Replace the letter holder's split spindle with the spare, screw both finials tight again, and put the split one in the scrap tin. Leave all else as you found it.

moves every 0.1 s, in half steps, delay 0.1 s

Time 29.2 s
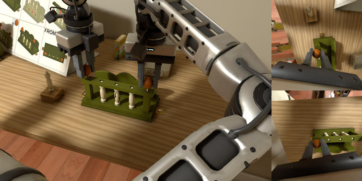C539 R509590364500600500402500518026e542553302 L467591378500600499565500576026e397522370

R490534416500584500500e532504435 L457534426500556500500
R491570429497594501500e530520443 L462570436499564502500
R494596452497594501500e523528462 L475596457499562502500e505524524
R496604472499586502500 L487602475500556500500e521530526
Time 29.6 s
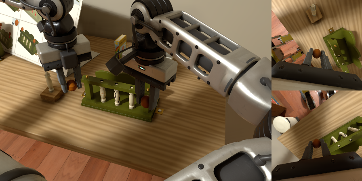C539 R507597348501600501428500570026e548554290 L459597364500600500589500545026e390522371

R497586486499564502500 L493584486498542499500e522526525
R499560491500540500500e510532498 L494560493498526499500e518520519
R500540496500520500500e507526499 L497540497500512500500e515514511
R501530498 L499530497
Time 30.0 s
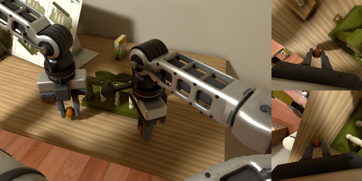C539 R507615344500600500469500595026e551560287 L457615360500600499599500515026e395528376

R500516500 L500516500
R500504500501500498519 L500504500500500500519
hold
hold
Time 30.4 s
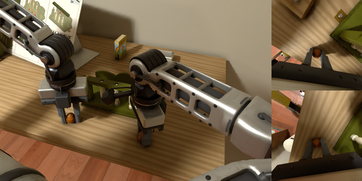C539 R507619344500600500472500596030e552562287 L457619360500600500599500513028e396529377

R500500500
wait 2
R500474500 L499472502
R499446502501502503500 L499438502503502499500
R492418508503512512500 L501406503512516492500
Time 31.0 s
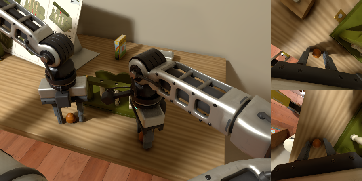C539 R507617344500600500472500596045e551561287 L457617360500600500599500513045e395529377

R487404516507524525500 L502390510521534485500
R479396530508532534500 L492390529529542482500
R471402544505536539500e491476507 L480402548532542485500
R457432571503538540500e485482531 L476430553526534489500
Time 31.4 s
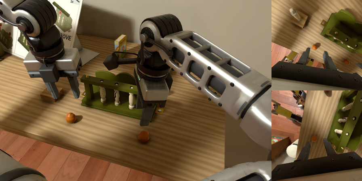C539 R504598347485599505488493599045e551557285 L456595363510599513599491492045e383523372

R450464592500538541496 L480456543518522494500
R449496596497534542500 L489480526510512498500
R454518585498532540500
R471540553498526532500
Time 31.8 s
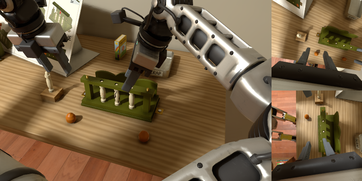C539 R494588364458590513517494598041e547556294 L452584372519595524595488472045e371524371

R487552521497518523500 L500502500
R497552503
R498544499
R500526500502500501500
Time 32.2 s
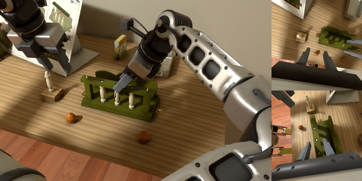C539 R490597371446582517531500595041e548564296 L452584372519595525595488472045e371524371

R502510501500500500460
R500500500500500500500
hold
hold
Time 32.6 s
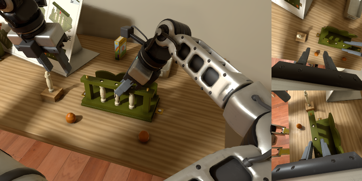C539 R491600371446582518531500595021e549565296 L452584372519595524595488472045e371524371

hold
hold
R500486500
R500474500
R500464500e496478500
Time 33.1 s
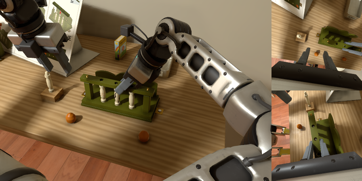C539 R490598371446582518531500595022e549564296 L452584372519595524595488472045e371524371

R503462497
R523460488
R547462476 L503500499500500500484
R573474461 L519502501504504500500
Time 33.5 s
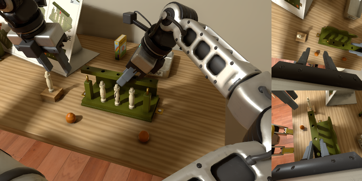C539 R494590370446582518531500595022e548561295 L452585372519595524595488472041e371523371

R592490452 L538504503508510497500
R603500446 L566508504514516497500
R601500445e516510435 L585510505519522495500e576484491
R601500445e511506442 L600512505524524495500
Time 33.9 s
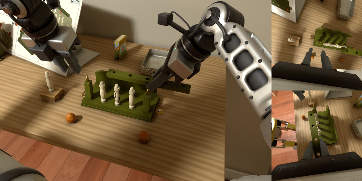C539 R513588359445582518531500595022e553564283 L463586372523593530592489463029e378522371

R600498447 L604512507526526496500
R598500448 L602514506526526496500
R592500452 L591516506526522496500
R570500462 L561524504521518496500
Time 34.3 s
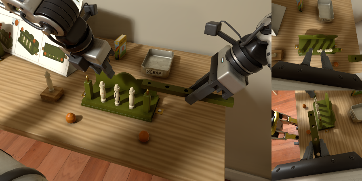C539 R535588348445582518531500595022e555566271 L484589374532585541583495445029e397521368

R547500476 L532528502516514498500
R522500490 L510520502
R506500496 L504506502503502499500
L499500502
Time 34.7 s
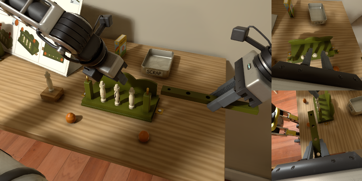C539 R543588343445582518531500595022e555567268 L490593374536581546579500438029e406522366

hold
hold
L500500500
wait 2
L500518500
L500536500
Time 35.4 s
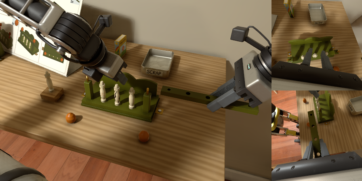C539 R543588343445582518531500595022e556567268 L490593374536581546579500438029e406522366

L500548500
L500548500
L498546499e520508500
L498540499
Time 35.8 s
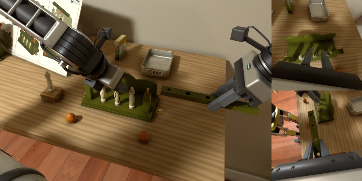C539 R543588343445582518531500595022e556567268 L490602374536581546579500438029e409524368

L500524500
hold
hold
L500498500500500500471
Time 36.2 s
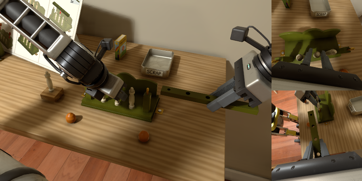C539 R543588343445582518531500595022e556567268 L490608374536581546579500438029e412525368

hold
hold
hold
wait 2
L500484500
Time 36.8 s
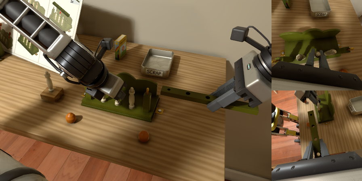C539 R543588343445582518531500595022e556567268 L490607374536581546579500438015e412525368

L500464500
L500434500503500499500
L501412503503500497500
L507396514509498495500
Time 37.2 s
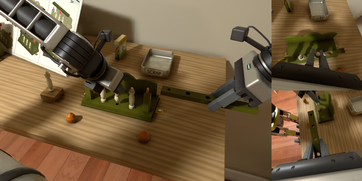C539 R543588343445582518531500595022e555567268 L490600374537580547579500438015e409523367

L519396532512496492500e478478480
L541428563513496490500e503496493
L558466594513498490500e528520512
L566492610512498492500e543534522
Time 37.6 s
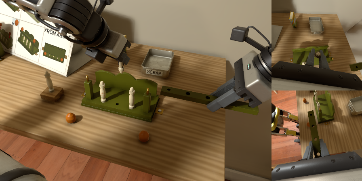C539 R543588343446582518531500595022e556567268 L495580381540575553580500440015e404520364

L567498613512498492500
L568500611513498490500
L568502611513498490500
L568510611513498490500
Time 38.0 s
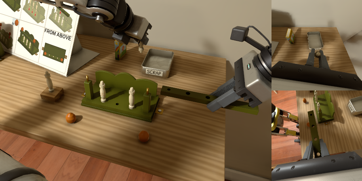C539 R543588343446582518531500595022e555567268 L509578405543568560581501441015e414528369

L565526608514498488500
L558552594514498488500
L550572577513498490500
L536572554512498492500e540578508
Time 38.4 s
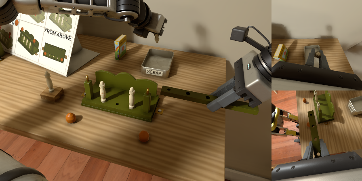C539 R543588343446582518531500595022e555567268 L522583428546559566582500443015e427544373

L523558533509500493500e522560509
L511534515e510534506
hold
hold
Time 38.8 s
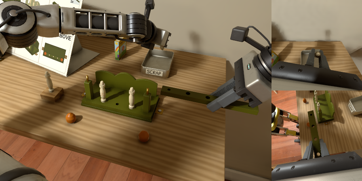C539 R543588343445582518531500595022e555567268 L527595436548553570583500444015e433556374

hold
hold
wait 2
L501520498
L502538496
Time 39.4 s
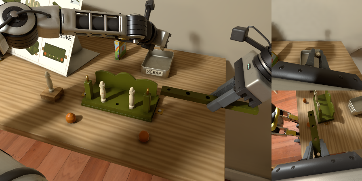C539 R543588343445582518531500595022e555567268 L527596436548553570583500444015e433557375

L503548497e502532510
L503544499
L500538500
L499528497
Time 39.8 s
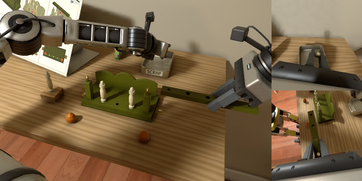C539 R543588343445582518531500595022e555567268 L528605436548553570583500444015e434562376

L501514498
L500504500500500500521
L500500500
hold
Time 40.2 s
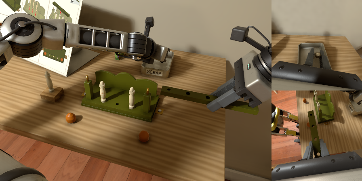C539 R543588343445582518531500595022e555567268 L528608435548553570582500443036e434563376

hold
hold
hold
hold
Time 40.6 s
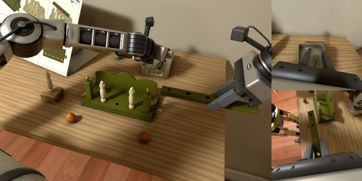C539 R543588343445582518531500595022e556567268 L528608435548553570582500443036e434563376

L494476498498502504500
L490448494495504507500
L482416490492506508500
L472402484491508511500
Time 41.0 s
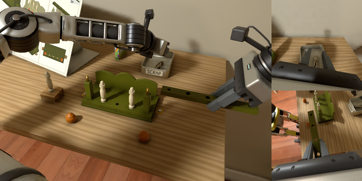C539 R543588343445582518531500595022e555567268 L526598434548557567581501441036e431557377

L445408470490512513500
L420428458487514514500
L402460450487512514500
L393488444490512513500
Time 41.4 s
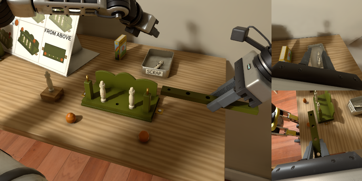C539 R543588343445582518531500595022e555567268 L510582426547566558575504434036e413543381

L388502442488512512500e387460515
L385504443489510511500
L386506441489510511500
L388506442488512512500
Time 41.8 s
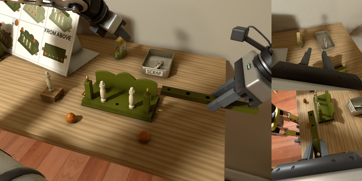C539 R543588343445582518531500595022e556567268 L486582413547573549569505428036e389537383

L388506442488512512500
L386506441489512511500
L386506441487512510500e390514482
L387508444487512510500
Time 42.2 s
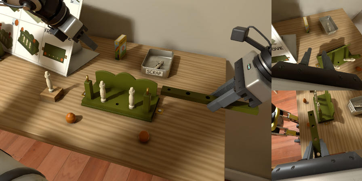C539 R543588343445582518531500595022e556567268 L465583402546579540562504422036e371538383

L391520445489512511500
L398536448489512511500
L424544459491510507500
L451542473491508505500
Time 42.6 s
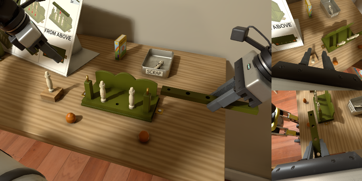C539 R543588343445582518531500595022e555567268 L443588390544585530555501416036e350545378

L475528487
hold
hold
hold
hold
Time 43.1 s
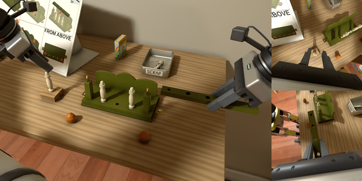C539 R543588343445582518531500595022e555567268 L439592388543586527553500415036e343551377

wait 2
L500520500
L500540500e498508504
L499552502e498510504
L500552500
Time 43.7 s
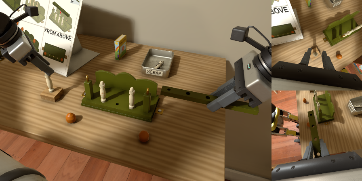C539 R543588343445582518531500595022e555567268 L439598388543586526553500415036e343552377

L500550500
L498542499
L498524499
L500508500
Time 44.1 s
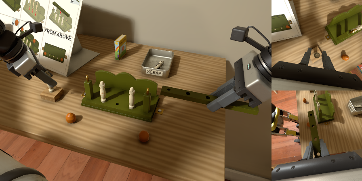C539 R543588343445582518531500595022e555567268 L439607388543586526553500415036e343555378

hold
hold
L500500500500500500464
hold
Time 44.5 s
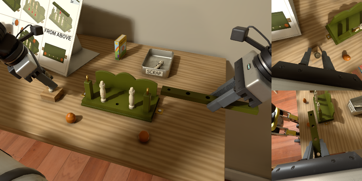C539 R543588343445582518531500595022e555567268 L439608388543586526553500415036e343555379

hold
hold
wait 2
L500484500
L500466500
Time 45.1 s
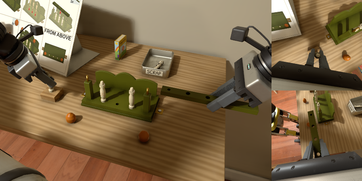C539 R543588343445582518531500595022e555567268 L439608388543586526553500415015e343555379

L500444500500496500500
L500424500500492500500
L505406498499488502500e516450487
L519400495499486502500e532436490
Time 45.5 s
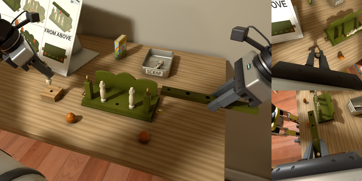C539 R543588343445582518531500595022e555567268 L439597388542586528555500417015e343552377

L554424486499486502500e565426499
L588460476500486500500e599424507
L608486470500486500500e620430505
L613496467500488500500e624442498
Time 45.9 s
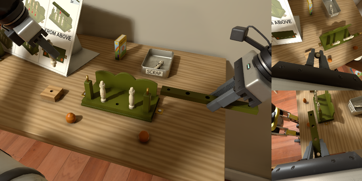C539 R543588343446582518531500595022e556567268 L449581385538587532564500423015e357536377

L613500469501488498500e626454490
L613502469501488498500e624464483
L611506469501488498500
L606516471501488498500
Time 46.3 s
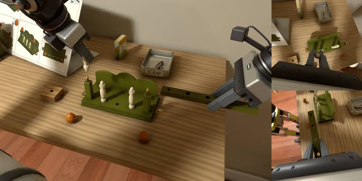C539 R543588343446582518531500595022e555567268 L473580379534587535571501429015e384526375

L576550480501486498500
L541582491502486496500
L513584499
L502568501501496498500
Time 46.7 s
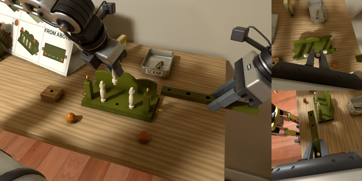C539 R543588343445582518531500595022e556567268 L490590374531586539578501437015e405526371

L498554499500498500500
L498544499e514508502
L499526502
hold
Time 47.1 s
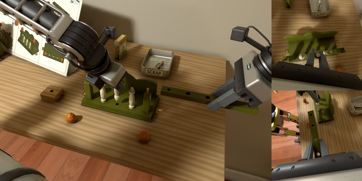C539 R543588343445582518531500595022e555567268 L490602374531586540579500438015e409529373

hold
hold
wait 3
L501508498
L501518498
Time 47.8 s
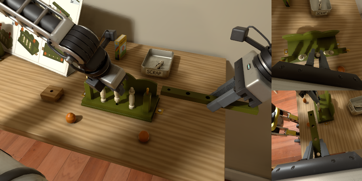C539 R543588343445582518531500595022e556567268 L490604374531586540579500438015e409529373

L500524500
L500522500
L500512500
hold
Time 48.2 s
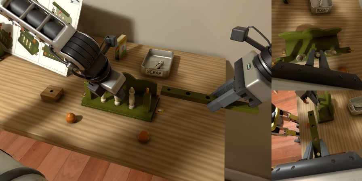C539 R543588343445582518531500595022e556567268 L490608374531586540579500438015e411530373

hold
L500502500500500500513
hold
L500502500
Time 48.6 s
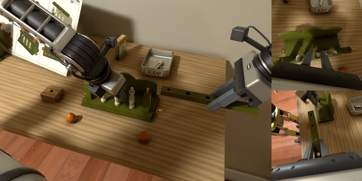C539 R543588343445582518531500595022e555567268 L490608374531586540579500438028e411530373

hold
L500484500
L500456500
L496424500493492501500
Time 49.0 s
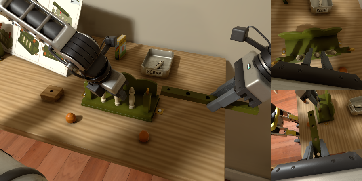C539 R543588343445582518531500595022e555567268 L490606374531586540579500438028e411530373

L489402495480478500500
L459412483471466503500
L414454466465460505500e435480499
R489500506 L384490456463454506500e420484505
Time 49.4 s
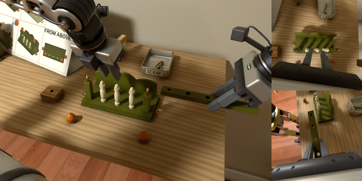C539 R543588343445582518531500595022e556567268 L484588371524592531588493454028e404526372

R466498518 L375510452463450510500e418494509
R439500533 L394536458466448514518e443504513
R413502548 L425574471467448517500e479518519
R396502556 L459590483471454516500
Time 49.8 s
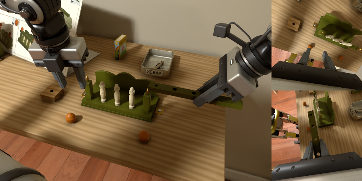C539 R534588348446582518531500595022e555566270 L461593362510599512599491491046e388524374

R390502560e491486553 L482578490479466513500
R388500559e486480559 L493548495490480509500
R388498559e481480566 L498520499496492505500
R394500557e478484569
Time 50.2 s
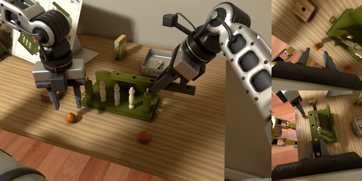C539 R510588361446582517531500595022e553563281 L457607360500600500599500513046e390529378

R401506554e475484565
R424516542e478492552 L500500500
R458530523e491508527
R485532509
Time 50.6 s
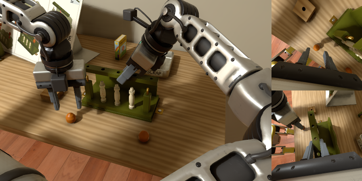C539 R491591371446582517531500595022e548560295 L457607360500600500599500513046e391529378

R499518502
R500504500
hold
hold
R502506501
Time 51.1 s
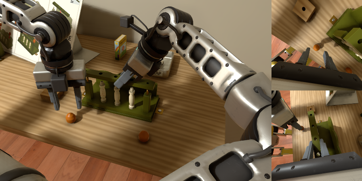C539 R490594371445582518531500595022e548562296 L457607360500600500599500513046e391529378

R502514501
R499516502
R498510506
hold
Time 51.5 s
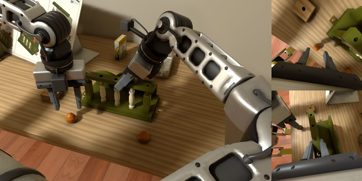C539 R490597372446582518531500595022e548563296 L457607360500600500599500513046e391529378

R498502504
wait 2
R499504502
R501508498
R502510494
R503508493
